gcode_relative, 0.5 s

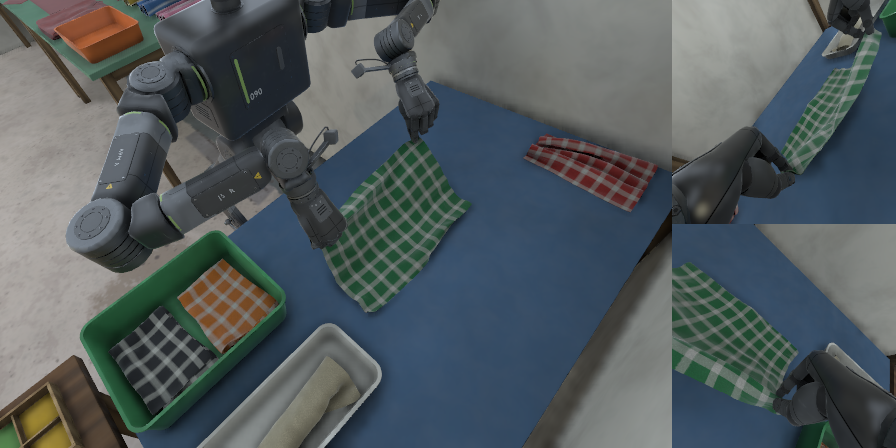R 405 -182 125, -33 0 -94, 94 0 -33, 0, tips 15 37 125, 17 52 126, 6 44 64, -10 42 57, -22 41 52. L 389 169 133, 13 0 -99, -88 47 -11, 0, tips 16 -40 125, 17 -51 126, 6 -45 64, -10 -42 57, -21 -42 52. Base. Camera 778 -454 740, -48 39 -79, 74 66 -12

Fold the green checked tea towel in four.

T1 G91 G1 X47.9 Y0.3 Z72.2 A-0.2 B-6.3 C0.0 S0.0
T2 G91 G1 X51.6 Y-0.4 Z79.9 A0.0 B2.6 C0.0 S0.0
